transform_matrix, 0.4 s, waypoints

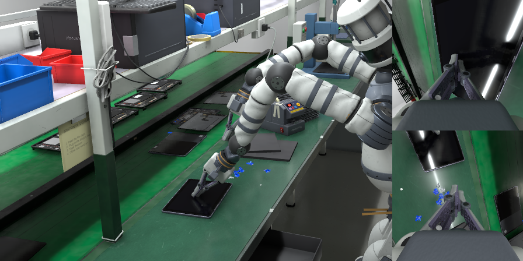R 552 -5 142, 36 31 -88, 92 -27 28, 0. L 564 221 25, 62 5 -78, -78 -7 -63, 0. Camera -138 1653 800, 41 -85 -33, -90 -42 -4
right matrix: 0.151 0.922 0.355 0.552 0.911 -0.269 0.311 -0.005 0.383 0.277 -0.881 0.142; gripper: 0.000
left matrix: 0.081 -0.777 0.625 0.564 -0.997 -0.067 0.046 0.221 0.006 -0.626 -0.779 0.025; gripper: 0.000

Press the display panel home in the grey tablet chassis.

right matrix: 0.151 0.922 0.356 0.554 0.912 -0.269 0.310 -0.004 0.382 0.278 -0.881 0.143; gripper: 0.040
left matrix: 0.081 -0.787 0.611 0.564 -0.997 -0.069 0.043 0.221 0.008 -0.613 -0.790 0.040; gripper: 0.040
